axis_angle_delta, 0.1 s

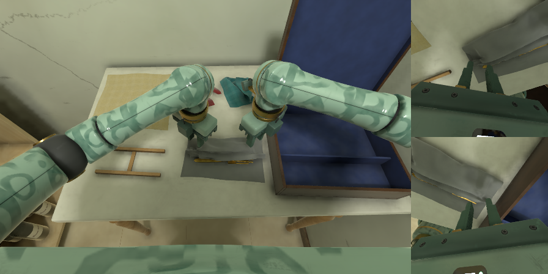R 426 -140 86, -1 -1 -100, 62 -78 0, 27. L 431 28 75, 0 0 -100, -63 -78 -1, 27. Base. Head 0 58. Camera 133 0 565, 53 0 -85, 0 -100 0

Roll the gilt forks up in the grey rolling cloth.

right position: -0.7 0.4 -0.3; rotation: 0.00 0.00 -1.00 7.5
left position: -0.6 -0.6 -0.2; rotation: 0.00 0.00 1.00 7.5
